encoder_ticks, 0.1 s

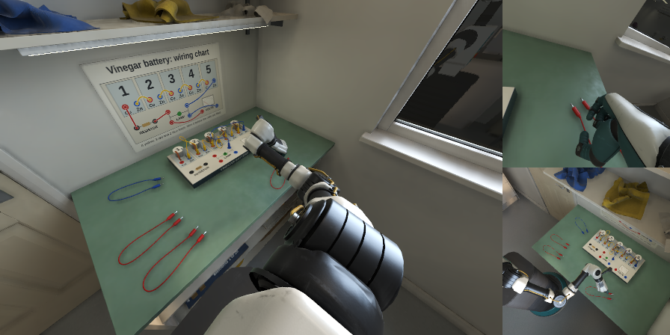R joints 12 50 83 14 -104 120, 362 -643 916, 19 -7 -98, -60 -79 -7, 12, tips 17 28 106, 18 66 107, 7 44 74, -10 40 66, -22 39 59. Torso joints 380. Base. Head -50 45. Camera 51 -70 1483, 44 -54 -72, -77 -64 1
2180,2613,2995,2210,862,3413,12,17,28,106,18,66,107,7,44,74,-10,40,66,-22,39,59,380,0,0,2048,1473,2560

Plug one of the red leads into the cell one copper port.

2204,2568,2954,2105,821,3565,12,17,28,106,18,66,107,7,44,74,-10,40,65,-22,40,59,380,0,0,2048,1474,2560
